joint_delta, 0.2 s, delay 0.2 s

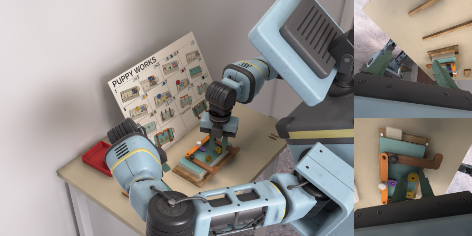R joints 116 3 -86 91 86 -94 154, 445 65 64, -1 0 -100, -91 -40 1, 26. L joints 139 65 -109 100 -54 91 -99, 436 321 127, -34 -37 -87, 75 -66 -1, 90. Torso joints 352. Base. Camera -161 980 1068, 50 -59 -63, -77 -64 -1

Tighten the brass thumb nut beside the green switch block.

R512502494501513506071500 L501500501500500501501500 B500500500
